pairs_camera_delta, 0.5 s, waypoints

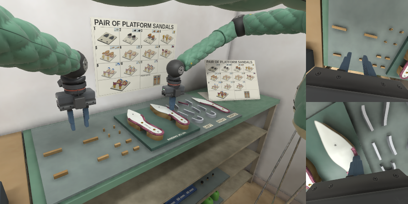R 100 29 940, -4 93 37, 89 -13 43, 0. L -253 78 609, -4 93 37, 80 -19 57, 34. Camera 441, 4 -93 -37

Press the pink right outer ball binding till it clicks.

R: position x=+0 y=+0 z=+1 rotation rx=-0.2 ry=+0.0 rz=-0.1 grip=+1 | L: position x=-1 y=+0 z=+1 rotation rx=-0.1 ry=+0.0 rz=+0.0
